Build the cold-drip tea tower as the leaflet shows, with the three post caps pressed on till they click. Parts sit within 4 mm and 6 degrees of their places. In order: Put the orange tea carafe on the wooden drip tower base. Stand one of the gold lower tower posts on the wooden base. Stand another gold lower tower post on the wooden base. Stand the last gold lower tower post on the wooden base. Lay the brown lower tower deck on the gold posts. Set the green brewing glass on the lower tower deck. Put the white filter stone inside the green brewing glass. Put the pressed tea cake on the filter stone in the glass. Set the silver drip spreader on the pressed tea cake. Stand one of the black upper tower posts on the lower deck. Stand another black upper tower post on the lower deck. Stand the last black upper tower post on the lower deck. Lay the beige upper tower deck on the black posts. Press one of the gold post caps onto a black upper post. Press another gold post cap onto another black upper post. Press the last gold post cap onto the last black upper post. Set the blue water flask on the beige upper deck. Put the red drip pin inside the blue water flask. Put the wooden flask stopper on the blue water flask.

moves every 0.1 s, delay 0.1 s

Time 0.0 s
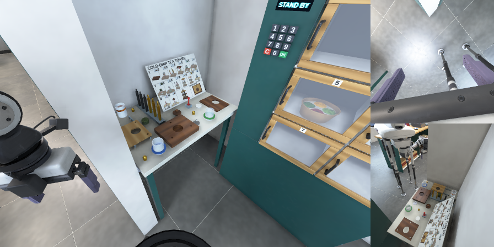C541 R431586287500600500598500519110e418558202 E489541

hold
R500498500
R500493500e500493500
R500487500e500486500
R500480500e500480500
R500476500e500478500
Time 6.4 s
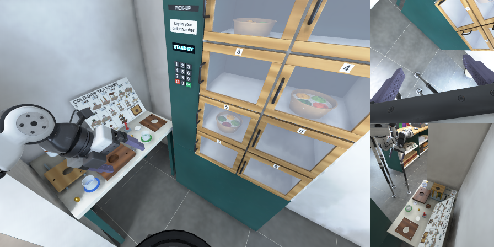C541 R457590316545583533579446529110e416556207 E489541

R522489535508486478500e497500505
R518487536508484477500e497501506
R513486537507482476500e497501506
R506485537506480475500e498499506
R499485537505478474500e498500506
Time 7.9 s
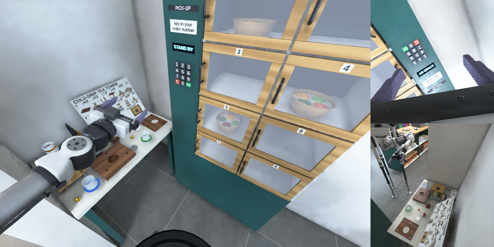C541 R449573362523506597404483524110e410562217 E489541

R477504505495484450500e497513505
R477508504496484450500e496514503
R477511503497484450500e496514503
R478514501498484451500e497514505
R480516499500484452500e497513504
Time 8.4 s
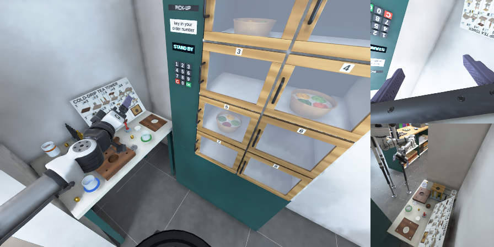C541 R437577365499505600428569496110e408570219 E489541

R481519498501484453500e497512503
R482521496501484455500e498511503
R483522495501483456500e498511504
R485523494502483458500e498512504
R487524493502482460500
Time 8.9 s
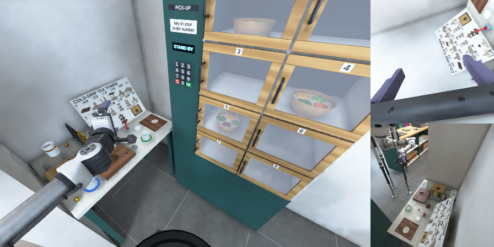C541 R427588363477515596507599486110e407576221 E489541

R489525492503482462500e498510505
R491526491503482464500e498502504
R492525490503482467500e499504505
R493524489503482468500e499508503
R495523489503482471500e499509504
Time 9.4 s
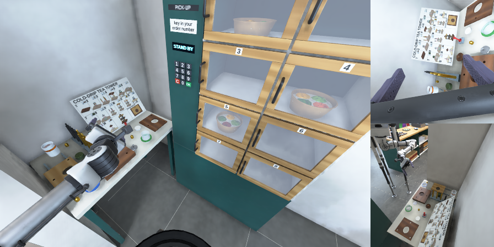C541 R421601359463532587569572503110e406583224 E489541

R497523489503483473500e500508505
R499521489503483475500e499507503
R499521488502484478500e500508504
R500519489502485480500e500507504
R500517490502486482500e500504504
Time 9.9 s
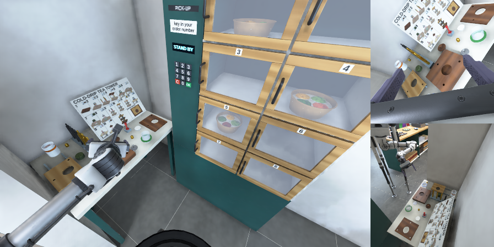C541 R420613353456547576589534531110e406588225 E489541

R500515490501487484500e500503504
R501514491501488486500e500504504
R501512492501489488500e500506503
R501510492501490490500e500504502
R501508493501492492500e500503500
